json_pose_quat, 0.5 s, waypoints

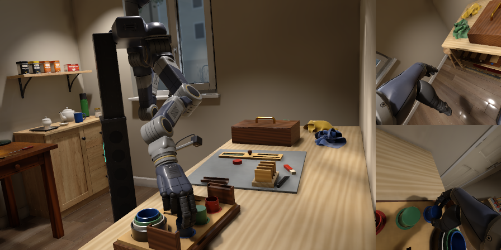R -34 -809 68, -1 -2 -100, 6 -100 2, 32, tips 14 22 124, 24 70 125, 5 70 125, -10 42 56, -22 42 51. L 306 334 264, 0 0 -100, -97 -25 0, 96, tips 15 12 123, 21 -106 124, 4 -106 125, -13 -107 122, -28 -104 102. Base. Camera -220 -1501 432, 29 94 -18, 95 -31 -9
{"right": {"position": [-0.034, -0.809, 0.068], "rotation": [0.008, 0.999, 0.030, -0.005], "gripper": 0.032, "thumb": [0.014, 0.022, 0.124], "index": [0.024, 0.070, 0.125], "middle": [0.005, 0.070, 0.125], "ring": [-0.010, 0.042, 0.056], "little": [-0.022, 0.042, 0.051]}, "left": {"position": [0.306, 0.334, 0.264], "rotation": [0.000, 0.790, -0.613, -0.001], "gripper": 0.096, "thumb": [0.015, 0.012, 0.123], "index": [0.021, -0.106, 0.124], "middle": [0.004, -0.106, 0.125], "ring": [-0.013, -0.107, 0.122], "little": [-0.028, -0.104, 0.102]}, "base": [0.000, 0.000, 0.000]}

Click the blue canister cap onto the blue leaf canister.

{"right": {"position": [-0.034, -0.806, 0.053], "rotation": [0.008, 0.999, 0.031, -0.005], "gripper": 0.017, "thumb": [0.019, 0.056, 0.112], "index": [0.022, 0.052, 0.120], "middle": [0.005, 0.053, 0.119], "ring": [-0.011, 0.043, 0.056]}}
